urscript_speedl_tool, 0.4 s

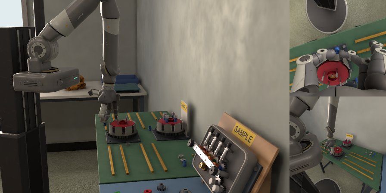R -210 513 1718, -13 99 3, 19 0 98, 8, tips 0 -18 158, 30 101 173, 0 13 160, -30 106 171. Base. Camera 594, 0 22 98, 100 1 0

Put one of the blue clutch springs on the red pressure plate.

speedl(in_tool([-0.092, 0.001, -0.176, -0.11, 0.01, 0.74]), a=5)
rq_move(255)
set_thumb([0.000, 0.000, 0.000])
set_index([0.000, -0.004, -0.001])
set_middle([0.000, 0.000, 0.000])
set_ring([0.000, -0.006, 0.003])
set_base([0.000, 0.000, 0.000])
